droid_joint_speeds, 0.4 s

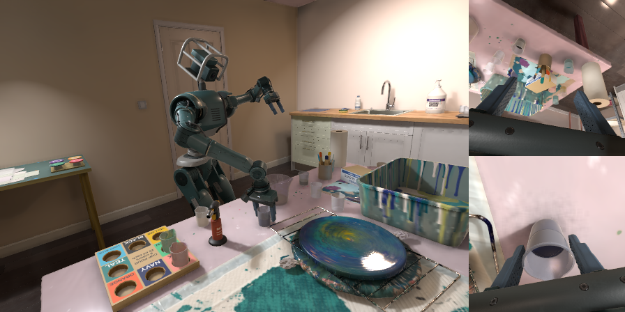R joints 70 58 -99 72 -82 57 116, 489 -399 37, 5 17 -98, -96 29 0, 64. L joints 109 73 -83 131 90 -84 46, 408 246 389, 49 -13 -86, 26 97 0, 87. Torso joints 421. Base. Camera 742 -1252 539, -39 88 -26, 92 38 -7

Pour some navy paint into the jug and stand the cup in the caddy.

[-0.02, -0.02, 0.00, -0.02, 0.00, -0.01, 0.00, 0.48, 0.00, 0.00, 0.00, 0.00, 0.00, 0.00, 0.00, 0.21, 0.000, 0.000, 0.000, 0.000]
